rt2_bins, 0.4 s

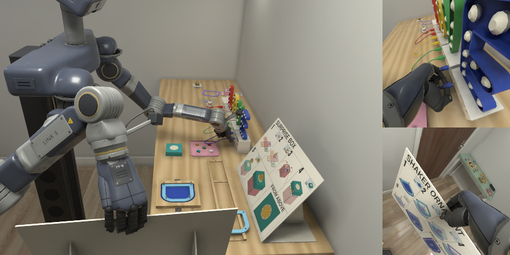R 265 -568 1221, -5 9 -99, 46 -88 -11, 0, tips 18 46 123, 20 59 125, 3 53 124, -11 47 119, -28 54 110. L 651 298 891, 45 -2 -89, 5 -100 5, 1, tips 18 -35 106, 19 -57 108, 6 -45 63, -10 -43 56, -22 -42 51. Base. Camera 338 -1001 1667, 7 88 -47, 100 -6 4

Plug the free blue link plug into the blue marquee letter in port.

0 128 128 128 128 128 128 255 128 128 128 128 128 128 128 128 128 128 128 128 128 128 128 130 128 128 128 128 128 254 129 123 123 130 133 123 128 128 128 128 128 128 128 128 128 128 128 128
